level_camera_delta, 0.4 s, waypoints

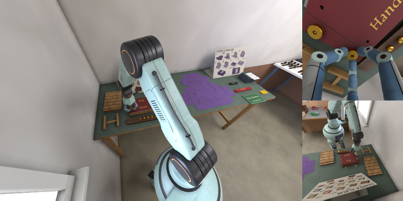R -161 660 481, 1 100 0, 35 0 -94, 22, tips 0 -19 147, 16 9 147, -16 10 147. Base. Head -43 50. Camera 731, 0 76 65, 100 0 0

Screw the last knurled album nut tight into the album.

R500501500500599500482t500515493i482490490m515491491 B500500500 E501500
